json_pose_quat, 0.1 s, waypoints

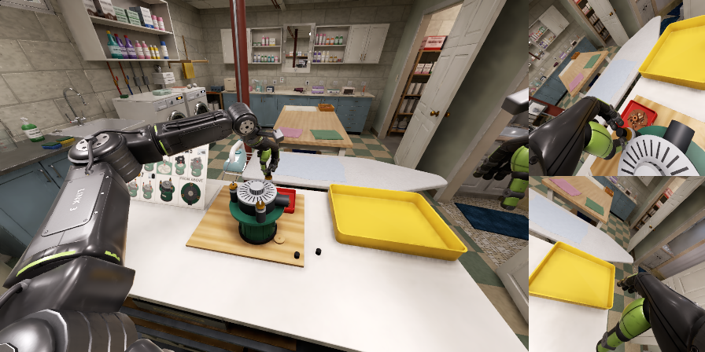R 578 -239 1209, -1 0 -100, 100 -4 -1, 96, tips 15 -12 123, 21 106 124, 4 106 125, -13 107 122, -28 104 102. L 579 276 1104, -1 1 -100, -99 16 1, 18, tips 15 -30 124, 24 -63 126, 6 -63 125, -10 -41 66, -22 -39 59. Base. Camera 103 42 1424, 74 39 -55, 47 -88 0
{"right": {"position": [0.578, -0.239, 1.209], "rotation": [0.002, -0.720, -0.694, 0.003], "gripper": 0.096, "thumb": [0.015, -0.012, 0.123], "index": [0.021, 0.106, 0.124], "middle": [0.004, 0.106, 0.125], "ring": [-0.013, 0.107, 0.122], "little": [-0.028, 0.104, 0.102]}, "left": {"position": [0.579, 0.276, 1.104], "rotation": [0.001, -0.648, 0.762, 0.005], "gripper": 0.018, "thumb": [0.015, -0.030, 0.124], "index": [0.024, -0.063, 0.126], "middle": [0.006, -0.063, 0.125], "ring": [-0.010, -0.041, 0.066], "little": [-0.022, -0.039, 0.059]}, "base": [0.000, 0.000, 0.000]}

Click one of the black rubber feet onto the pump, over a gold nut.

{"left": {"position": [0.579, 0.277, 1.097], "gripper": 0.014, "thumb": [0.015, -0.032, 0.124], "index": [0.024, -0.062, 0.125], "middle": [0.006, -0.061, 0.125], "ring": [-0.010, -0.041, 0.065], "little": [-0.021, -0.039, 0.060]}}
